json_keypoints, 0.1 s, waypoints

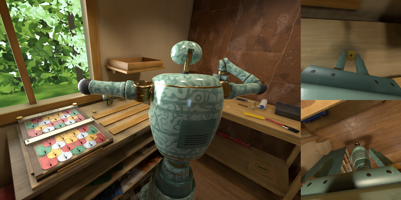R 338 -431 240, 0 1 -100, -86 -50 -1, 110. L 518 469 46, 46 14 -88, 37 -93 4, 28. Base. Camera -611 336 567, 90 -19 -40, -18 -98 6
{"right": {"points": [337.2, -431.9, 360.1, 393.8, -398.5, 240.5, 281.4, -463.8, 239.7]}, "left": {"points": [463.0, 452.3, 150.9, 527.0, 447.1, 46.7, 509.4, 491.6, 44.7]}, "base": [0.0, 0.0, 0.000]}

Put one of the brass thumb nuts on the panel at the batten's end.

{"right": {"points": [336.6, -432.5, 360.8, 393.4, -399.1, 241.3, 281.0, -464.3, 240.4]}, "left": {"points": [419.6, 454.9, 176.5, 464.9, 474.6, 66.6, 450.4, 488.3, 64.9]}}
